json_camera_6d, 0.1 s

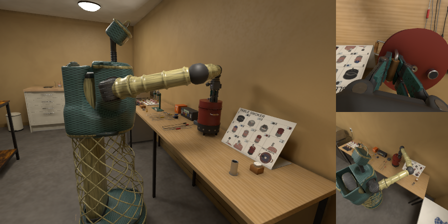R 371 -100 1408, -3 97 24, -12 -24 96, 14. Base. Camera 545, 3 -97 -24
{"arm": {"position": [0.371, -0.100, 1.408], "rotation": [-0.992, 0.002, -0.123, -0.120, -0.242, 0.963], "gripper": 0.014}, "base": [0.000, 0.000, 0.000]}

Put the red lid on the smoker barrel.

{"arm": {"position": [0.370, -0.093, 1.410], "rotation": [-0.992, 0.002, -0.124, -0.120, -0.250, 0.961], "gripper": 0.000}, "base": [0.000, 0.000, 0.000]}
